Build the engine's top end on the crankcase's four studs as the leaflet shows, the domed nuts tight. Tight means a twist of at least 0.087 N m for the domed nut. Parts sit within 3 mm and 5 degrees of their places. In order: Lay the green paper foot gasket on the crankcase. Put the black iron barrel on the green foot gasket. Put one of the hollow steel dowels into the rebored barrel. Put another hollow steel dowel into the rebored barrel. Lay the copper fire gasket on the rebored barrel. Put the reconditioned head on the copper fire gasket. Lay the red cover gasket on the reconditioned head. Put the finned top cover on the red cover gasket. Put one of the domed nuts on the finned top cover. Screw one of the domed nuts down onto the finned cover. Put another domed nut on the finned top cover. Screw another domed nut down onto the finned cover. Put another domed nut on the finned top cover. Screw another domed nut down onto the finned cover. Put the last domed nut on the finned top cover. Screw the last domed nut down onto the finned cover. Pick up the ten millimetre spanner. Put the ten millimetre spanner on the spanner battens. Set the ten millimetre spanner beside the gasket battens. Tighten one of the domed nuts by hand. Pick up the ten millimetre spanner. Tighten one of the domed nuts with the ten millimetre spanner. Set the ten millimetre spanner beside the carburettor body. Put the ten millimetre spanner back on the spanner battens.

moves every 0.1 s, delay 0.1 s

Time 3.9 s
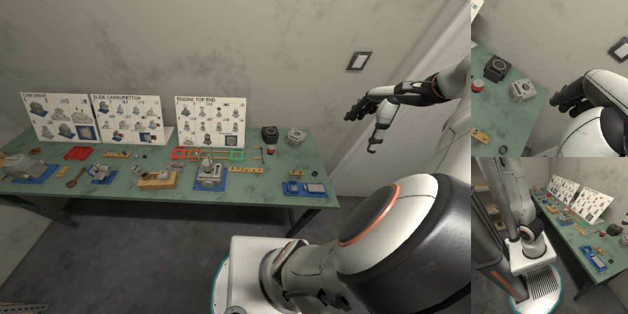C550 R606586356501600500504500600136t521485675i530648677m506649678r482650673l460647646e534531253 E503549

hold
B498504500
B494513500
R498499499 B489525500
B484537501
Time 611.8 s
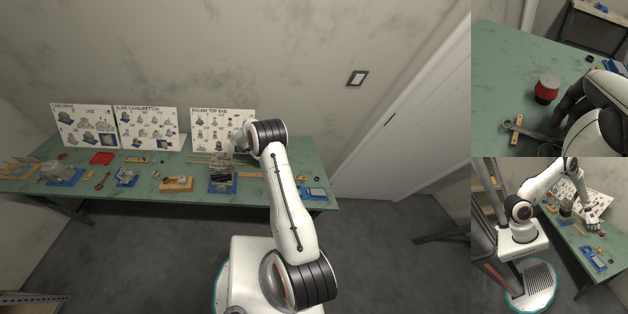C550 R545704422513596526596495472014t525542654i525592656m509562606r486557594l470556584e523578335 E503549

R501467493498485496500
R500463490497480495500
R500462490497478494500
R500467491497481494500
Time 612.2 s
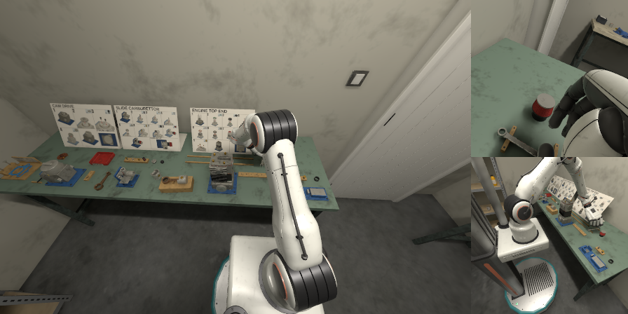C550 R545690419512596526599489496014t525542654i525592656m509562606r486557594l470555584e524566327 E503549

R501476493498487496500
R501487496499493498500
hold
hold
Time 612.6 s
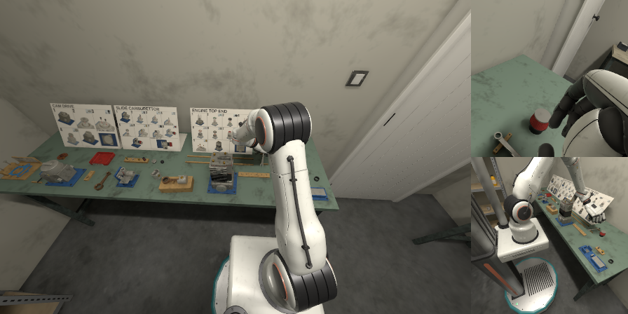C550 R545681417512596526598484514014t525542654i525592656m509562606r486557594l470555584e525556319 E503549

hold
R500499499t500497504i499504505m500500503
Rt500485515i498519517m499503523
Rt500465522i500538521m497529556
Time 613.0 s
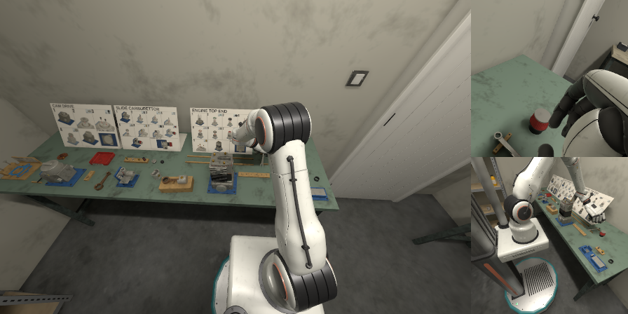C550 R545681417513596526598483513016t525540657i524594660m509561607r486557594l470555584e525556319 E503549

Rt501451517i505547514m498569566
Rt499461507i506534504m499579546
Rt497478499i509517499m503559516
Rt496491498i506506499m503528501
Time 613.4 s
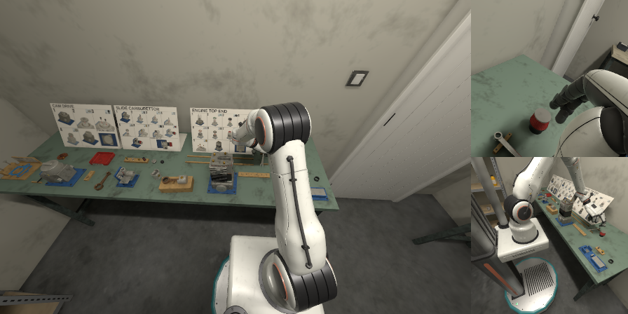C550 R545681417513596526598483513128t524490677i528645678m507633678r486557594l470555584e525556319 E503549

hold
hold
R501487500500496500500t500504501i501496501m500498500
R501473500499491500500t500510502i501490501m500492500
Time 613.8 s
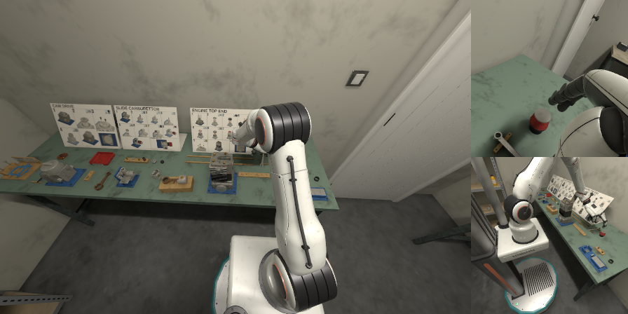C550 R545681417513596526598483514136t521484675i533649677m509649678r486557594l470555584e525556319 E503549

R502458500498485501500t500515502i500486501m500488500
R503451501498478501500t500512501i500488500m500488500
R504447503497468501500i500489500m500488500
R503451503496461501500i500489500m500488500
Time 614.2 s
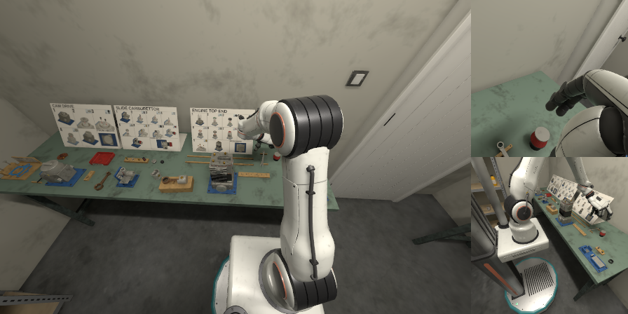C550 R545663418505597525590485541113t521500679i534633678m509636678r486557594l470555584e530545307 E503549

R502463503496464501500t500501498i500489500m500488500
R502474503497469501500t500507499i500489500m500488500
R501483503498475501500t500510500i500489500m500488500
R501487502499480500500t500510500i500489500m500488500
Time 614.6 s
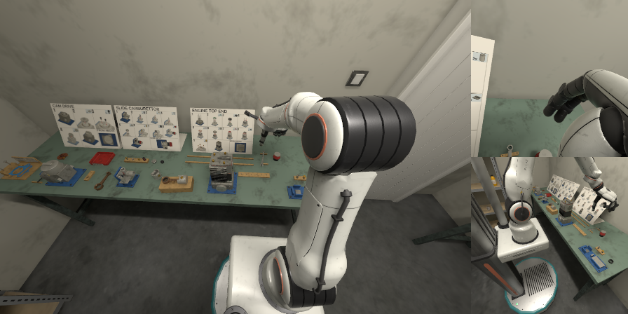C550 R545649420494598519558488581094t521505677i534619678m509621678r486557594l470555584e539536291 E503549

R501491502499484500500t500511500i500488500m500488500
R502494502499487500500t500510500i500488500m500488500
R502495502499489500500t500510500i500487500m500488500
R501497501500490501500t500510500i500487500m500488500
